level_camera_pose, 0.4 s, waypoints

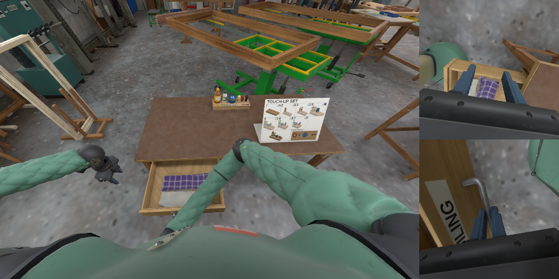R -140 905 133, 12 88 47, 4 47 -88, 10. L -470 689 294, 0 100 0, -5 0 100, 51. Base. Head -3 52. Camera 1641, 0 79 62, 100 -1 0
R465726283512588547504547412010 L383672324500600500495500600051 B500500500 E500500

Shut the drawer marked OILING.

R465726286511587548504548412000
